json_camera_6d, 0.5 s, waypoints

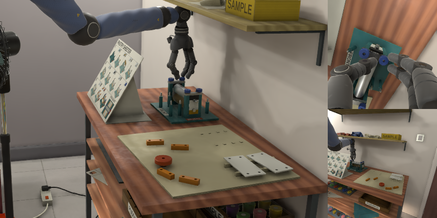R 77 -153 2334, 1 95 32, 78 -21 59, 24, tips 0 -24 176, 15 22 177, -15 24 179. Base. Camera 1464, 4 -95 -30
{"arm": {"position": [0.077, -0.153, 2.334], "rotation": [-0.624, -0.247, 0.741, 0.781, -0.208, 0.588], "gripper": 0.024, "thumb": [0.000, -0.024, 0.176], "index": [0.015, 0.022, 0.177], "middle": [-0.015, 0.024, 0.179]}, "base": [0.000, 0.000, 0.000]}

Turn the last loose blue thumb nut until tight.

{"arm": {"position": [0.081, -0.153, 2.332], "rotation": [-0.996, -0.006, -0.093, -0.086, -0.348, 0.934], "gripper": 0.024, "thumb": [0.000, -0.023, 0.176], "index": [0.015, 0.023, 0.178], "middle": [-0.015, 0.023, 0.179]}, "base": [0.000, 0.000, 0.000]}
